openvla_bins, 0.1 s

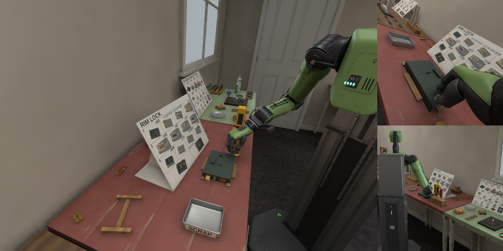R 217 127 859, -17 91 38, -97 -8 -24, 0, tips 14 39 125, 24 55 126, 7 52 126, -10 41 61. Base. Camera 550, 3 -89 -45

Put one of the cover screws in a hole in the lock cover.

128 129 129 128 128 128 0 128 128 128 128 128 128 128 128 128 128 128 128 128 128 128
